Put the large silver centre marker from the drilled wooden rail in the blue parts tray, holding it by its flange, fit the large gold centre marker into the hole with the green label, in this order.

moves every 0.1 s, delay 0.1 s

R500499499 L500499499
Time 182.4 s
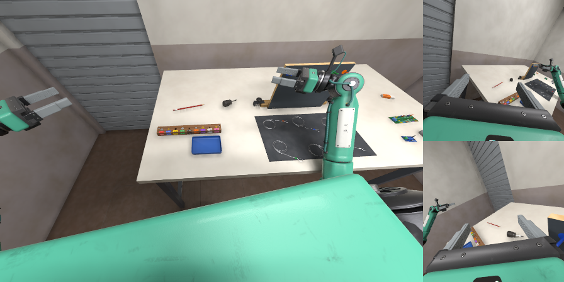C556 R560575375411507545546518587110e613636282 L388572337560507580580487441110e362624220

L501499499
L504501501499501499500
L509504504497502498500e501501508
L515506507495503498500e502502513
L522509509492504497500e502501517
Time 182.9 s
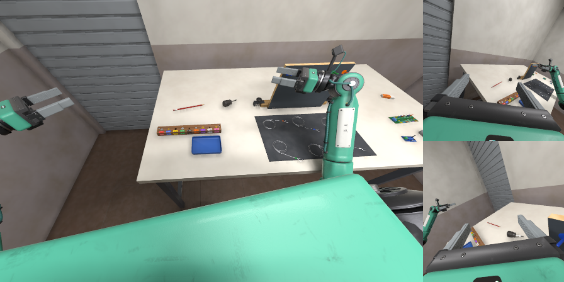C556 R560575375411507545546518587110e613636283 L390574339562508578578483440110e362625223

L529511511490506496500e502501521
L535513513488507496500e502500525
L540515515486507496500e503499529
R501499499 L546516515484507497500e504498533
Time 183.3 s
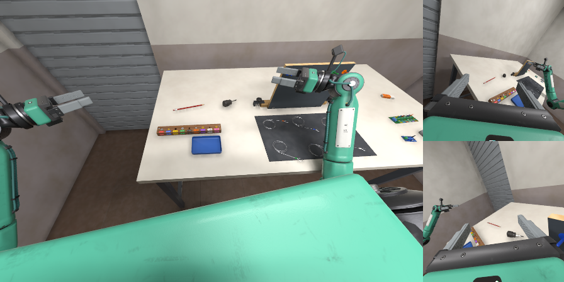C556 R560575375411507545546518587110e613636282 L404579345569516570571469437110e363625233

L551517514482508498500e505496536
L554518512481508499500e505493539
L556519510480507501500
L557520507479506504500
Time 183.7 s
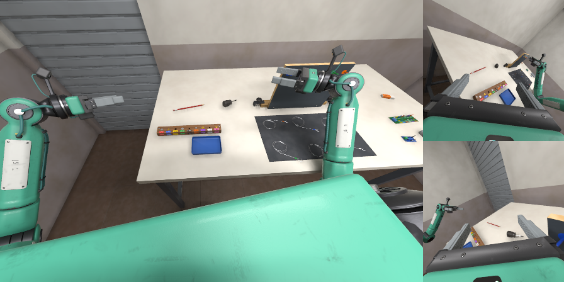C556 R560575375411507545546518587110e613636282 L426587351578531555563450440110e365622249

L557520504479505507500e507483545
L555521502479503510500e507479545
L549523499479501512500e508476544
L543524497481499514500e508473542
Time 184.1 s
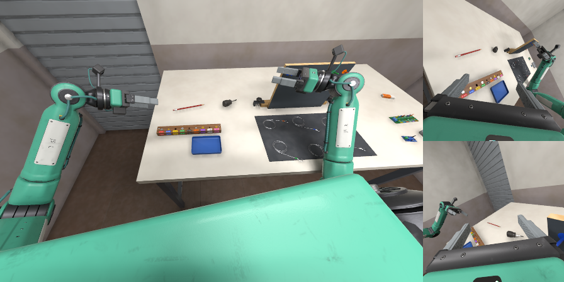C556 R560575375411507545546518587110e613636282 L451596353575555536566441453110e369614268

L537524496483497517500e509470541
L529523496485495519500e510468539
L521522496488493519500e510467535
L513521497490491519500e509466531
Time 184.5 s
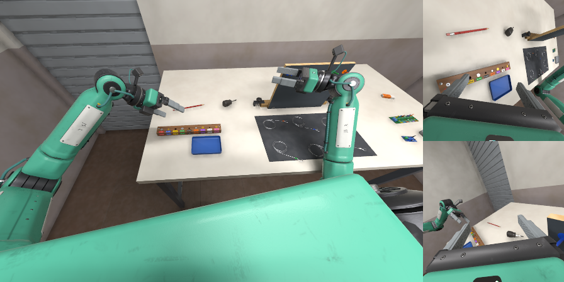C556 R560575375411507545546518587110e613636282 L466607351556579523582450471110e372601284

L506519498493490520500e509466528
L501516499496489519500e509467524
L496514500498489518500e508470520
L492511501499490516500e508472517
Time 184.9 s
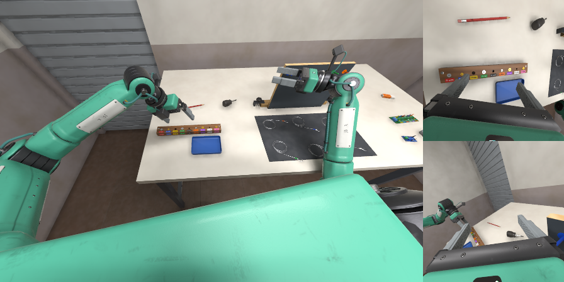C556 R560575375411507545546518587110e613636282 L468616351528594522596474489110e376587294

L490508502500491514500e507475514
L490505503501492512500e506478511
L491503502502493509500e505483508
L492502501502495507500e504486506
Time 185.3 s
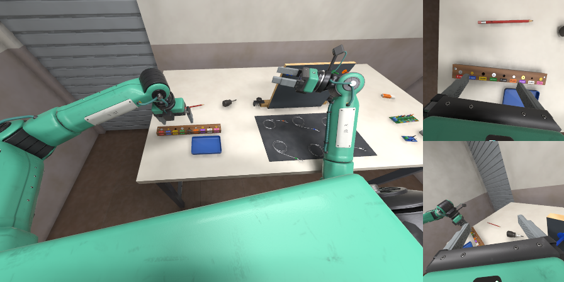C556 R560575375411507545546518587110e613636282 L464620353505597524600494502110e378577299

L494501500501497505500
hold
hold
hold
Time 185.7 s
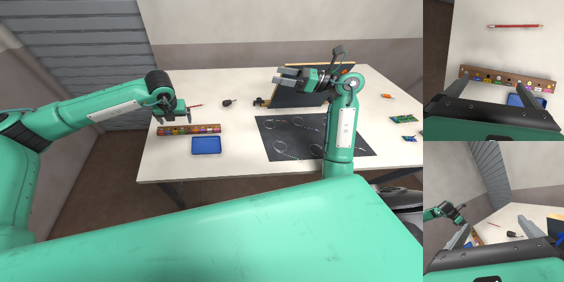C556 R560575375411507545546518587110e613636282 L463620353499597526600500506110e379575300

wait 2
L499499498
hold
L499498498
hold
L499499499
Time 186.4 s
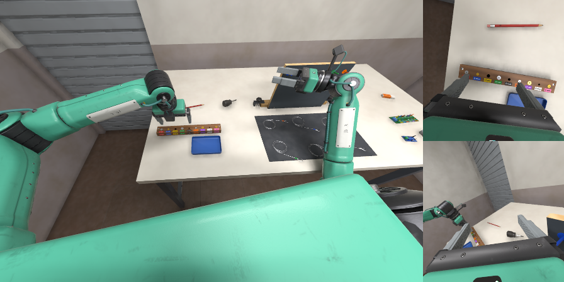C556 R560575375411507545546518587110e613636282 L463620353499597526600500506110e379575300

L500501500500499500460
L504507503500499500460
L509514506500500500460
L510517507500500500460
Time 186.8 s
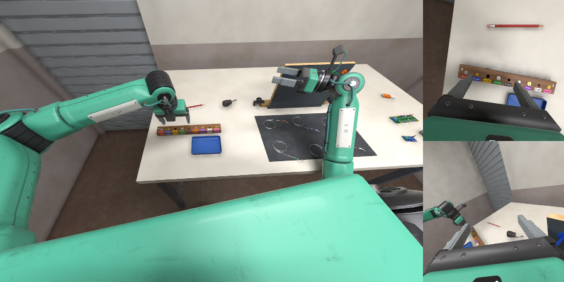C556 R560575375411507545546518587110e613636282 L464622354498597525600500507074e381576301

L508517506501500500460
L504513502501500500470
L501507499
L499502499
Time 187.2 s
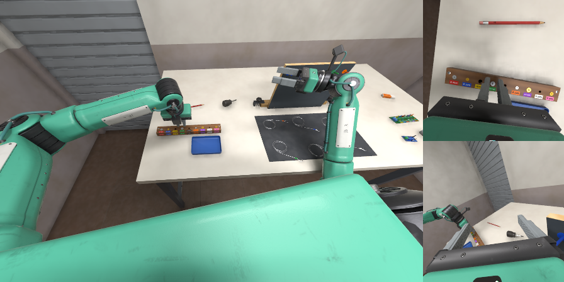C556 R560575375411507545546518587110e613636282 L467629356498597526600500507016e383579302

hold
hold
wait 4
L500502499
L500506499
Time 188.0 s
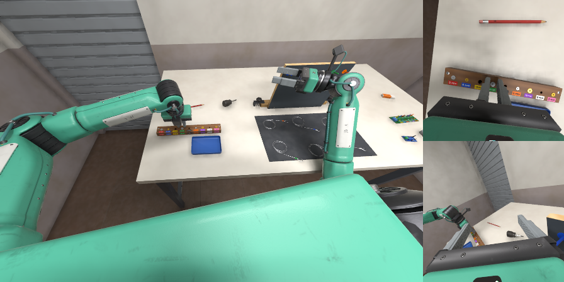C556 R560575375411507545546518587110e613636282 L467629356498597526600500507016e383580302

L500507499
L499506499
hold
hold
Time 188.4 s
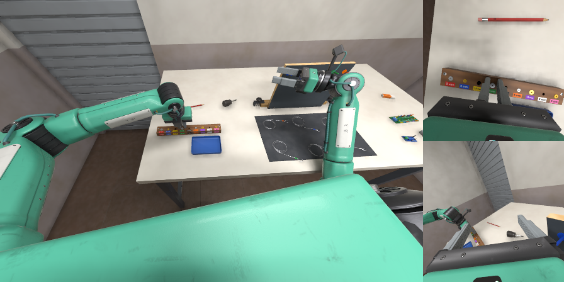C556 R560575375411507545546518587110e613636282 L467631356498596526600500507016e383581302

hold
L499503499500500500484
hold
hold
hold
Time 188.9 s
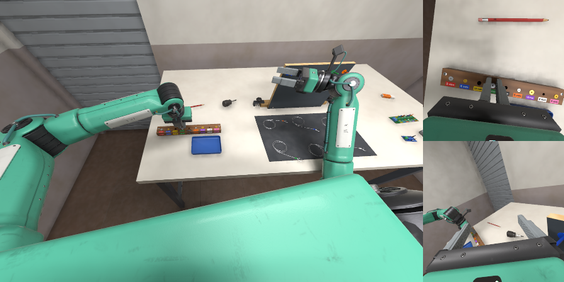C556 R560575375411507545546518587110e613636282 L467631357499596526600500507011e383581302

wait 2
L499501499
L499499498
L499498498
L500497498
L500496498
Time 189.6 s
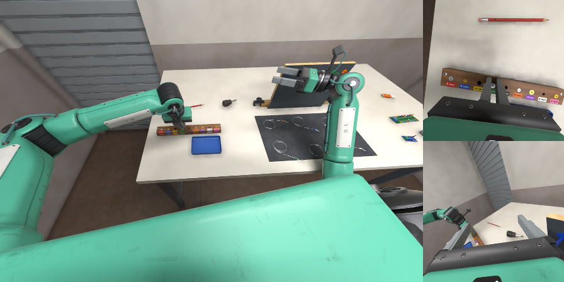C556 R560575375411507545546518587110e613636282 L467631356498596526600500507011e383581301

L500495499
L500494499
L500493499
L502488497
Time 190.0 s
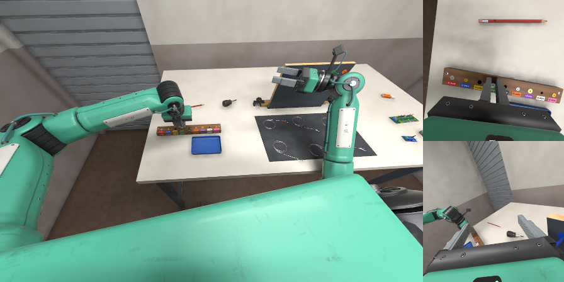C556 R560575375411507545546518587110e613636282 L467629356498597526600500507011e383580302

L506483494
L519486485
L532493475
L540497470
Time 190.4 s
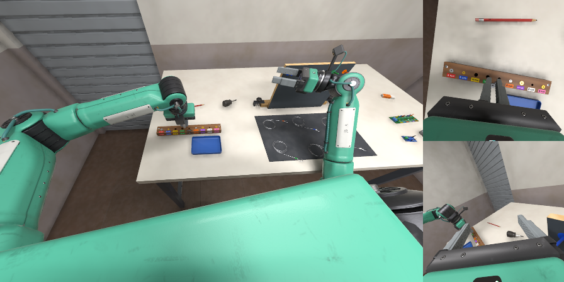C556 R560575375411507545546518587110e613636282 L475624350498596526600500507011e388578305

L541499470
L540501470
L536504472e529504512
L523509482
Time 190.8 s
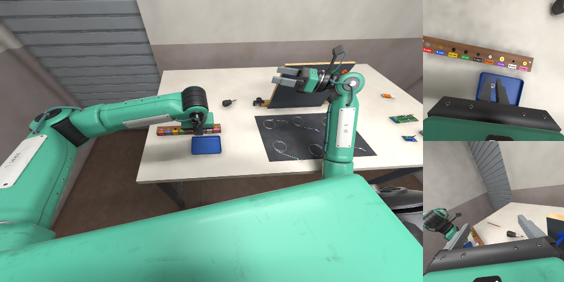C556 R560575375411507545546518587110e613636282 L492625338498596526600500507011e401580311

L510513491
L503512497
L500507499
hold
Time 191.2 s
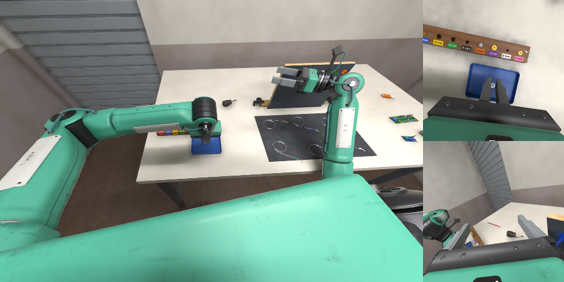C556 R560575375411507545546518587110e613636282 L495630336498597526600500507011e403583311

hold
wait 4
L498499499
hold
hold
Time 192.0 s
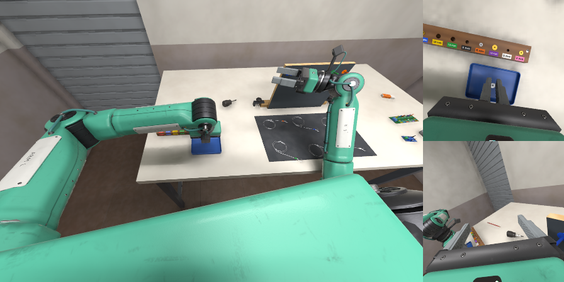C556 R560575375411507545546518587110e613636282 L495630336498597526600500507011e403583311

hold
L500503499
L500507499
L499508499
L499507500
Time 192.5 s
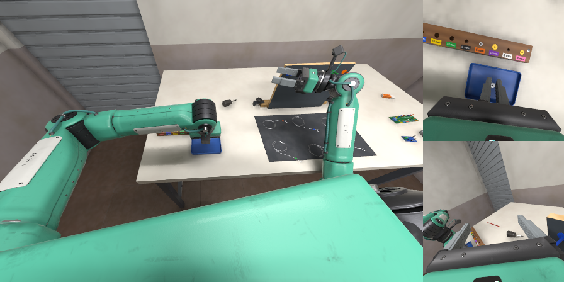C556 R560575375411507545546518587110e613636282 L495632336498597526600500507011e403584311

L499506500
L500504499500500500510
L500501498500500500505
hold
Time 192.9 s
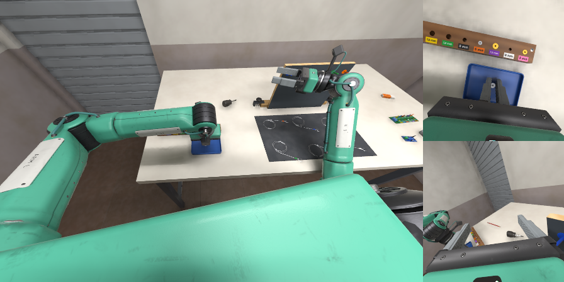C556 R560575375411507545546518587110e613636282 L495634336498597526600500507021e403585311

L499500499
hold
hold
hold
